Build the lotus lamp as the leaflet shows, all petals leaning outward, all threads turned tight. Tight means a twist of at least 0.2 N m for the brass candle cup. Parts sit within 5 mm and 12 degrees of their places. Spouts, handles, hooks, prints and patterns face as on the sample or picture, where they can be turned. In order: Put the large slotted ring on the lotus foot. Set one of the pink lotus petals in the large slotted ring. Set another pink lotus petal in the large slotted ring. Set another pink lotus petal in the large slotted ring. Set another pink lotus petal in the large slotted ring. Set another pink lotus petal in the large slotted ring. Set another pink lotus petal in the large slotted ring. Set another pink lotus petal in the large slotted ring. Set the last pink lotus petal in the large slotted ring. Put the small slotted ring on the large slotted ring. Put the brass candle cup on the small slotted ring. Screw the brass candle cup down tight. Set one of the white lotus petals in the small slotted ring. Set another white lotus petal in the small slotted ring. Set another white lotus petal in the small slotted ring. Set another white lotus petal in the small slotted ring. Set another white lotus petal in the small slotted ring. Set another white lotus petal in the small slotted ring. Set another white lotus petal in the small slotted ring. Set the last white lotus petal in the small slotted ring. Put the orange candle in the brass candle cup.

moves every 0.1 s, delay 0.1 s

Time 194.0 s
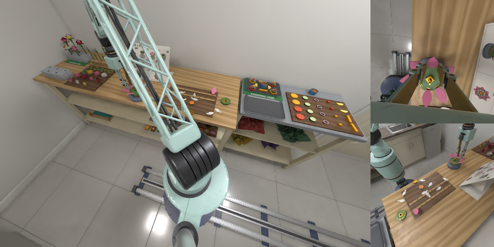C554 R389660466503600501535498594038e436497393

R500500500500500500510
R500500500500500500507
hold
hold
hold
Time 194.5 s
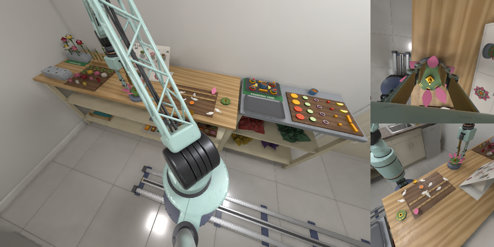C554 R389660466503600501535498594047e436497393

hold
R500499500
R500492500
R500483500
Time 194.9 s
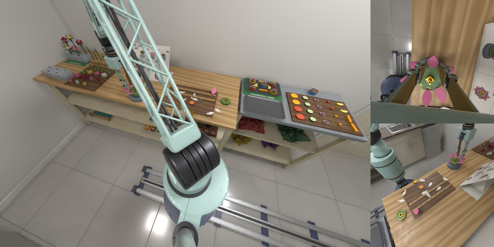C554 R389659466503600501535498594045e436496392

R502473500500502500500
R507469502500506500507
R525475506499514501500
R543484510499520501500
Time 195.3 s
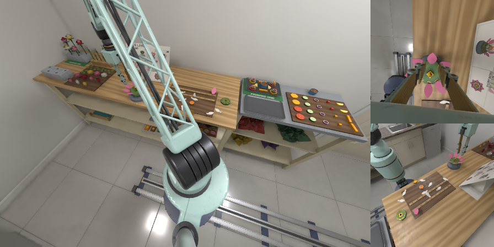C554 R393648467502600501544498590045e442489390

R550492511499521501500
R544493510500519501500
R533493508500512500500
R522494505500505499500
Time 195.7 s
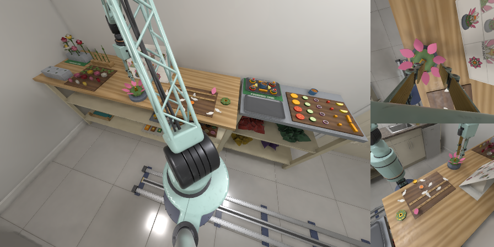C554 R412644471500600500566500575052e454484391

R509496502500501499500
hold
R500500500
hold
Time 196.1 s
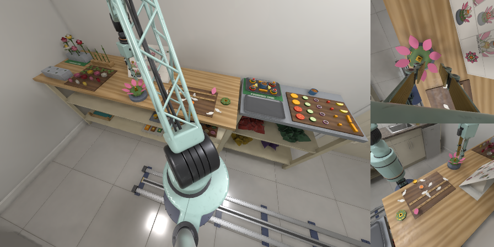C554 R414643472500600500567500574052e455483391

hold
B495500500
B485500500
B474500500
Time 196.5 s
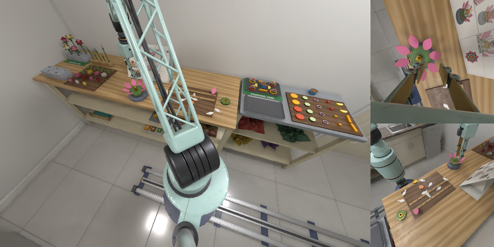C554 R414644472501600500567499574052e455484391

B464500500
B455500500
B447499500
R501500500 B441499499
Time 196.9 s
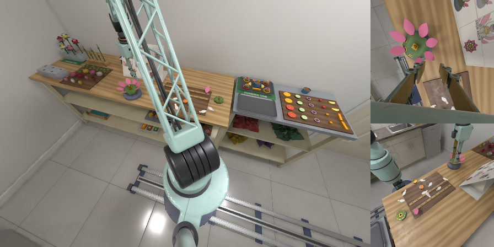C554 R414643472501600500567499574052e455484391

B437500499
B435500500
B435499500
B436499500
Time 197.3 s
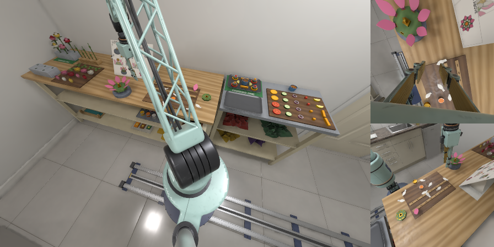C554 R414644472501600500567499574052e452484392

B440500500
B445500500
B452499500
B460499499
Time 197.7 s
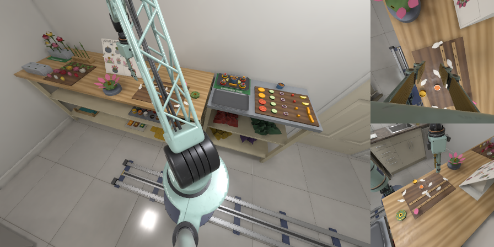C554 R414643472500600500567499574052e455484391

B470500500
B480500500
B491500500
hold
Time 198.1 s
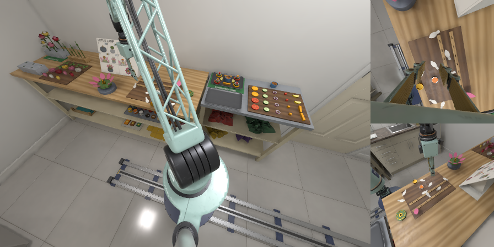C554 R414643472500600500567500574052e455483390

hold
hold
hold
hold
R508502502
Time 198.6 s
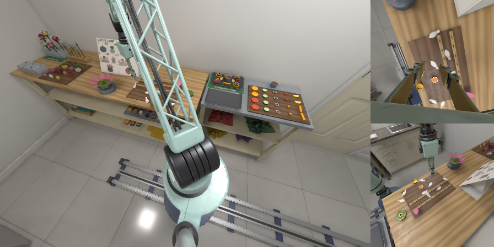C554 R414644472501600500567499574052e455484391

R518504504500501500500
R533507508499506500500
R543508510499513500500
R553508513498521500500
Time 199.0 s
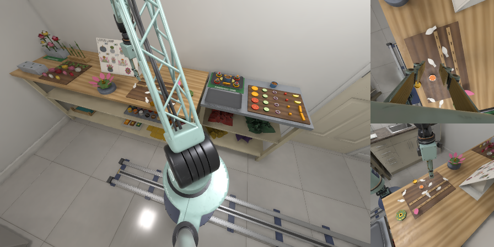C554 R426646474501600499573500568052e461484394

R559508514497528499500
R563509516496532499500
R563509516496533499500
R563509515497532498500
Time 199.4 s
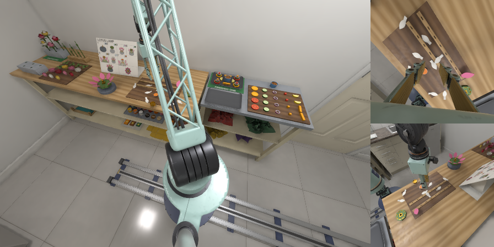C554 R449649480499600495593503536052e476486401

R563510515497532498500
R561512514497531498500
R560515514497530498500
R551520511498523498500
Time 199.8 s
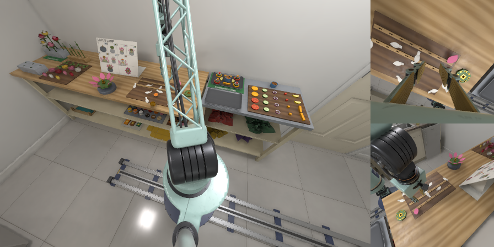C554 R478654486496599490599502484052e492491409

R540525508498515498500
R523523504500508498500
R509519502
R501510500
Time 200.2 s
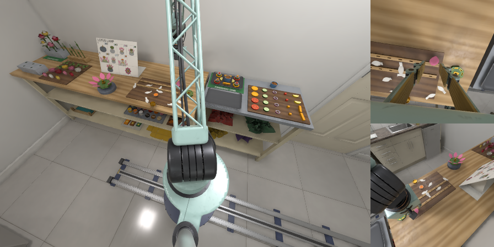C554 R489663488495599488595501469052e499497415

hold
hold
hold
hold
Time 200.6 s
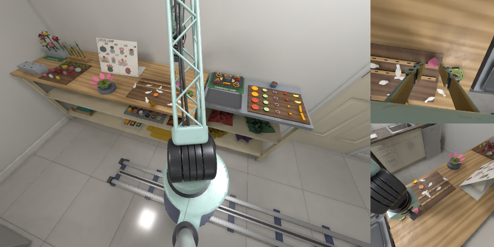C554 R490665488496599489595500470052e499497415

hold
hold
hold
R500505498500500503500
R501509497501501506500
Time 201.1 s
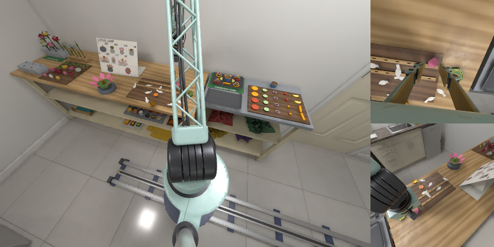C554 R489665488495599489595502470052e499497415

R503513496502501507500
R503513496503501507500
R501511497
R501508499
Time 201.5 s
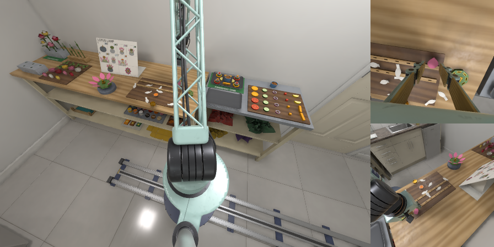C554 R490671486487599492594510469052e504498416

R499504500
R500502500500500500460
R500500500500500500460
R500500500500500500460
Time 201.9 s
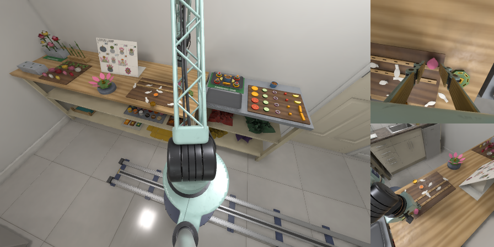C554 R490672486486599492594511469048e504498416

R500500500500500500460
R500500500500500500461
hold
hold
hold
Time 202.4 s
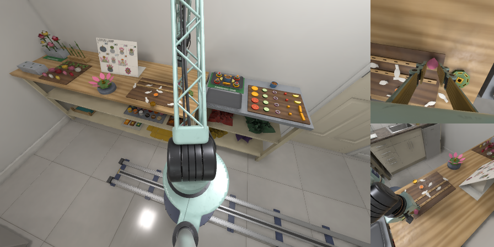C554 R490672487486599492594511469038e504498416

R500499500
R500493500
R499485500
R494476500501498500500
R485471499502495501500
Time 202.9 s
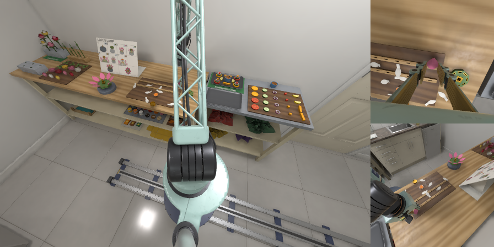C554 R490667487486599493594511469038e503495413

R468468496503488501500
R454470494503479500500
R444475494504469500500
R442480495504460501500
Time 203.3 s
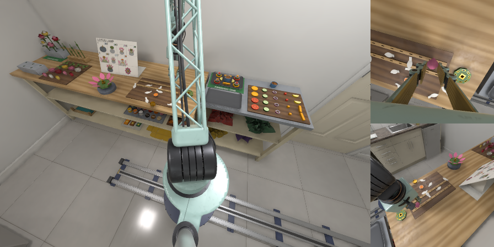C554 R475655485487599495599512492038e493487406

R442484494504455502500
R442486494503453503500
R442489494503453503500
R442491495503452503500
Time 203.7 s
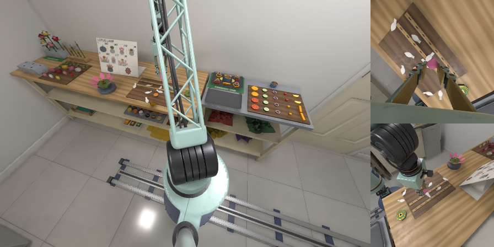C554 R451648483491599493583512555038e478486402

R442492494503452503500
R442492494503452503500
R441493494503452503500
R441495493503452503500
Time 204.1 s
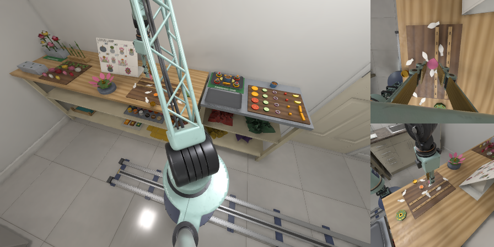C554 R426644481494599491526510596038e463489400

R441496493503452504500
R441497493503453504500
R440497494503452503500
R439499494503452503500
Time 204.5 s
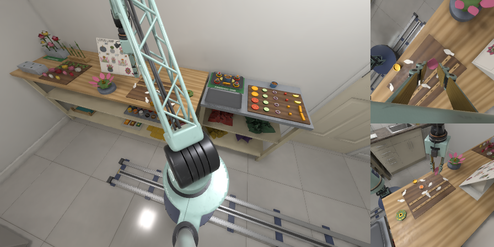C554 R401642478497600492457506590038e448494398

R440500493503452503500
R439500493503452503500
R439501493503452503500
R438503494502452503500
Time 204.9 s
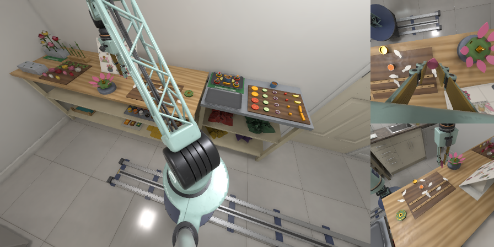C554 R375642476500600494408503540038e432502395

R439505493502455502500
R438507493503459502500
R439511493504467503500
R443515493503475503500
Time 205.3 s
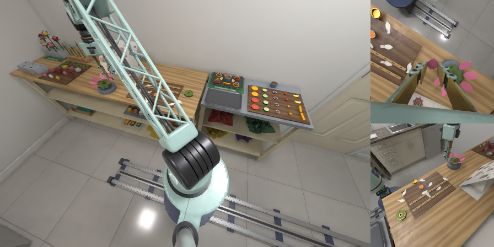C554 R350644473503600497403502477038e416514393

R456520495502486503500
R471523497501494503500
R487521499501498503500
R496515501
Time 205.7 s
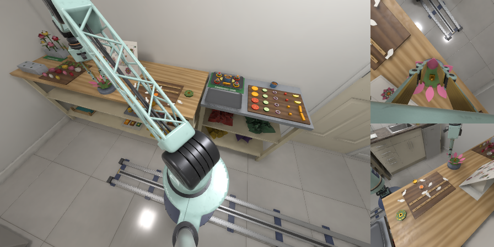C554 R333652471502600499409501459038e407524392

R501508501
hold
R501500500
hold
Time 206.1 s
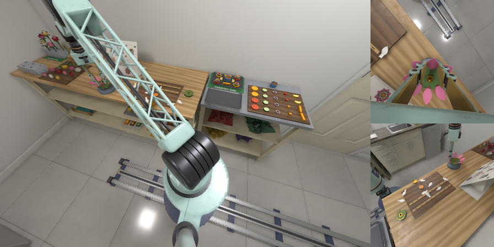C554 R333655471500600500409500459038e408524393

hold
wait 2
R500501500
R500503501500499500500
R500505501500498500500
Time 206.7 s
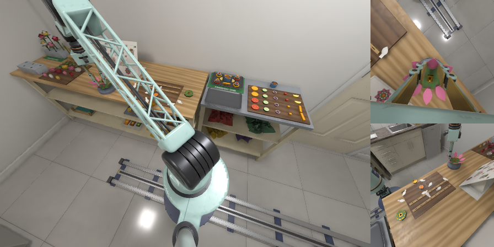C554 R333656471500600500409500458038e408524393

R500505500
R500505500
R500504500
R500505500
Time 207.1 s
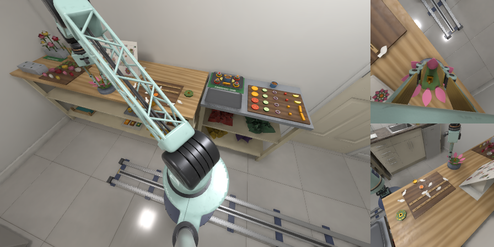C554 R333658471500600500409500458038e407525393

R500504500
R500504500
R500504500
R500503500
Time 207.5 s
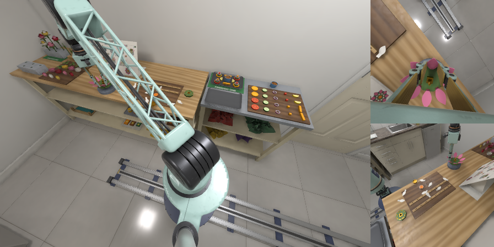C554 R333660471500600500409500458038e407526393

hold
hold
R501501501500498500500
R502501501500496500500
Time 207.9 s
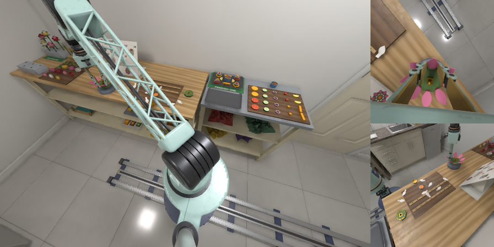C554 R333660471500600500410500457038e407526394

R502501501500497500500
R501501501500499500510
R500500500500500500507
R500500500
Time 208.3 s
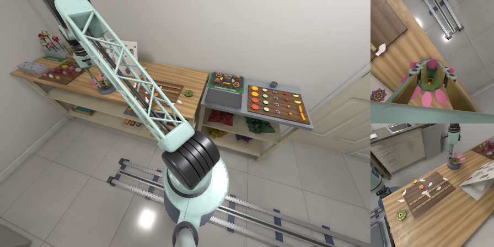C554 R333660471499600500411499454047e407526394

hold
hold
hold
R500499500
R500492500
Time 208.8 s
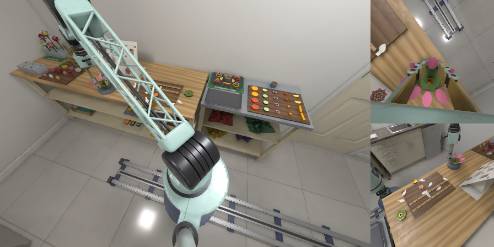C554 R333660471499600500411499454045e407526394

R501483500
R508475500
R518474500500500500540
R537480499499502499540
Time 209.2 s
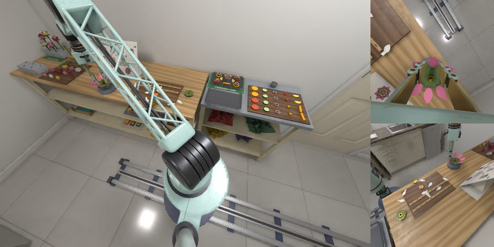C554 R337652471499600500411500454045e411519392

R554487499499504499540
R563494499499508500540
R566498499499512500537
R567501498499515499500
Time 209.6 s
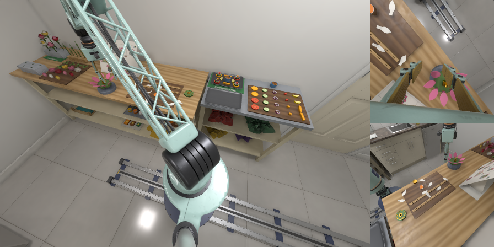C554 R361648471498600500407499464088e426503391

R566502499499517498500
R565503499499518498500
R566504499499518498500
R566505499499518498500
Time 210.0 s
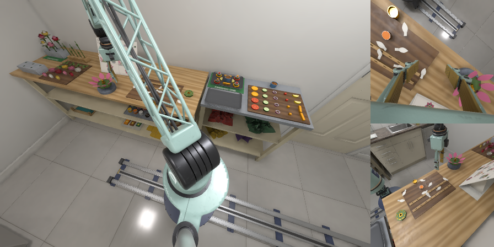C554 R393650469498600501400498492096e441492391

R566504498499518498500
R566505499499518498500
R566506499499518498500
R565506499499518498500
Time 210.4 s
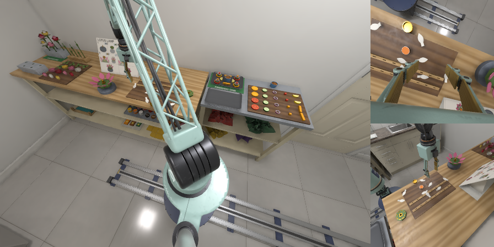C554 R417652469498600501401498516096e456485392

R566506499499518498500
R566506499499518498500
R566507499499518498500
R565508499499518498500
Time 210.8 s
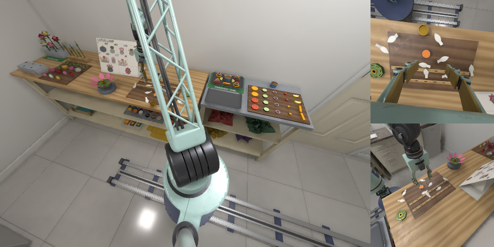C554 R444654468498600500409498541096e471481394

R566507499499518498500
R566508499499519498500
R566509499500519498500
R565510499500518498500
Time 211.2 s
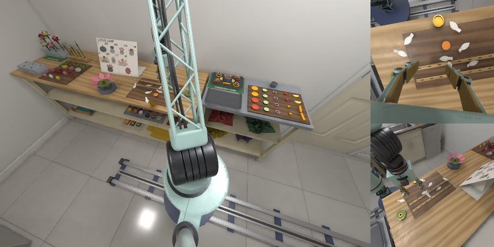C554 R472658467498600500423498564096e487479396

R565510500500516497500
R565512499499514497500
R563514500499511498500
R556518500500507498500
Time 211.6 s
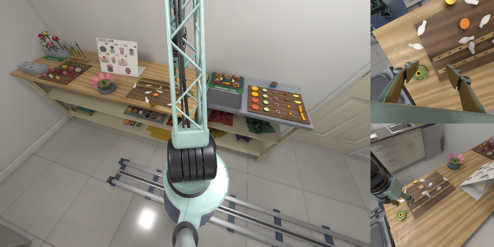C554 R499662466498600500438499579096e503480400

R546520500500503498500
R530520500
R516517501
R505510500
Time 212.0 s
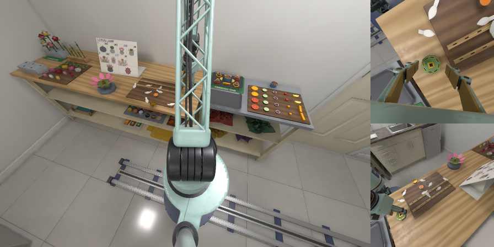C554 R513670465498600500441499580096e512485404

hold
hold
hold
R500501501
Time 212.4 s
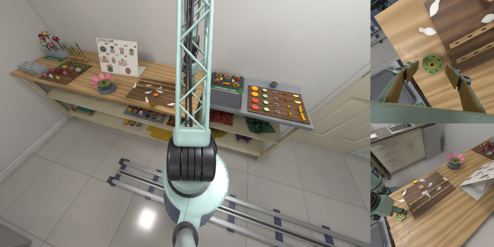C554 R513671465500600500440500580096e511485405

hold
hold
hold
R500505500
R500511500500501500500
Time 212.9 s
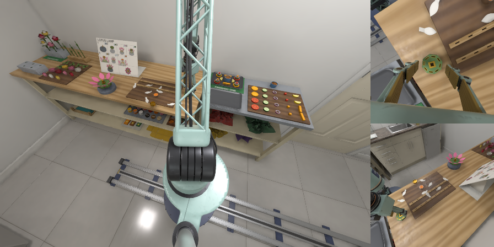C554 R513671466500600500440500580096e511486405

R500516500
R500516500
R500513500
R500510500
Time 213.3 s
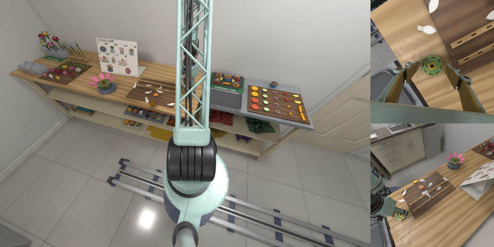C554 R513677466500600500441500581096e512490409

R500506500
R500502500500500500460
R500499500500500500460
R500499500500500500460
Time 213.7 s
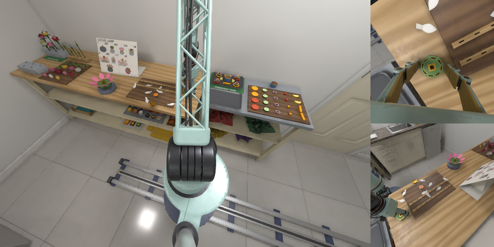C554 R513680466500600500441500581096e512491410

hold
R500500500500500500460
R500500500500500500490
R500500500500500500490
